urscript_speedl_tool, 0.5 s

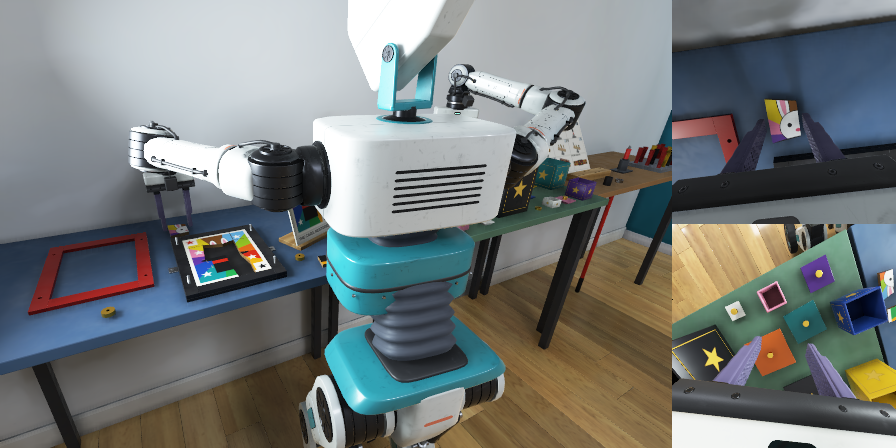R 378 295 1171, 0 100 0, -99 0 10, 74. L -474 475 1010, 0 100 0, 87 -1 49, 61. Base. Camera 1323, 1 42 91, 100 -3 0

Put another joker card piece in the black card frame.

speedl(in_tool([0.000, 0.000, 0.000, 0.00, 0.00, 0.00]), a=5) # right
rq_move(107) # right
speedl(in_tool([-0.001, 0.001, 0.016, 0.00, 0.00, 0.00]), a=5) # left
rq_move(166) # left
set_base([0.000, 0.000, 0.000])
